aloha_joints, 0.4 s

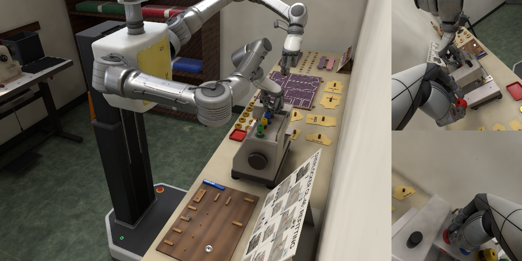R joints 85 23 -63 98 -130 97 -96, 566 98 253, 0 0 -100, 100 1 0, 3, tips 17 40 135, 26 60 136, 7 60 134, -11 44 64. L joints 108 85 -122 94 -27 57 96, 566 321 328, 0 0 -100, -13 99 0, 14, tips 16 -34 134, 26 -64 135, 7 -64 135, -11 -46 60. Torso joints 716. Base. Camera 804 -996 894, -38 74 -55, 90 44 -4
[1.884, 1.480, -2.133, 1.635, -0.468, 1.002, 1.675, 0.13, 0.016, -0.034, 0.134, 0.026, -0.064, 0.135, 0.007, -0.064, 0.135, -0.011, -0.046, 0.060, 1.476, 0.409, -1.105, 1.716, -2.263, 1.700, -1.674, 0.03, 0.017, 0.040, 0.135, 0.026, 0.060, 0.136, 0.007, 0.060, 0.134, -0.011, 0.044, 0.064, 0.716, 0.000, 0.000, 0.000]

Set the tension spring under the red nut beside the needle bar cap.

[1.884, 1.480, -2.133, 1.636, -0.468, 1.002, 1.676, 0.00, 0.010, -0.045, 0.129, 0.025, -0.060, 0.134, 0.007, -0.058, 0.133, -0.012, -0.046, 0.060, 1.504, 0.417, -1.087, 1.712, -2.233, 1.715, -1.684, 0.00, 0.018, 0.051, 0.132, 0.025, 0.054, 0.134, 0.007, 0.057, 0.133, -0.011, 0.045, 0.061, 0.716, 0.000, 0.000, 0.000]
